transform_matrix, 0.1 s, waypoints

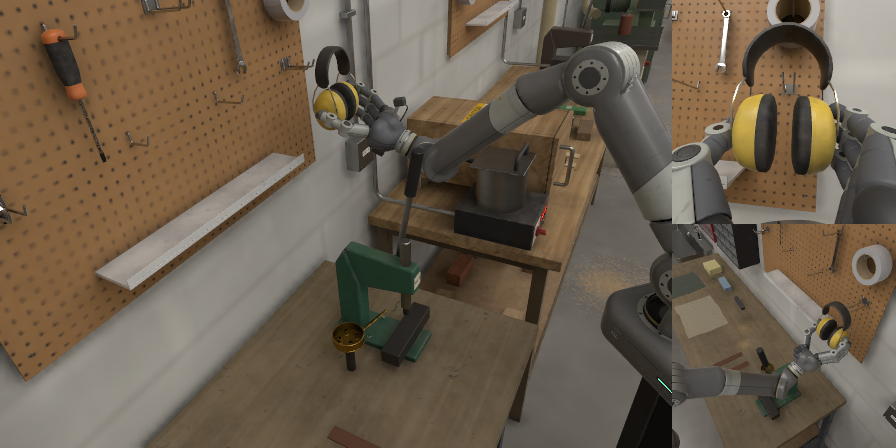R 538 -636 584, 70 -58 41, -64 -77 1, 121, tips 0 -73 176, 30 66 178, 0 71 178, -30 66 178. Camera 784 518 1007, -15 -82 -55, -97 23 -9
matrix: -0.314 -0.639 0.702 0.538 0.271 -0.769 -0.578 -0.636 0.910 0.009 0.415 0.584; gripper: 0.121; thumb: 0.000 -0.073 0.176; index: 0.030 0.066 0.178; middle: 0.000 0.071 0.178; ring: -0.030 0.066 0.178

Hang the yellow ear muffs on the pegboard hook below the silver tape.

matrix: -0.314 -0.639 0.702 0.558 0.269 -0.769 -0.580 -0.657 0.911 0.007 0.413 0.583; gripper: 0.107; thumb: 0.000 -0.048 0.177; index: 0.030 0.051 0.178; middle: 0.000 0.058 0.179; ring: -0.030 0.051 0.178
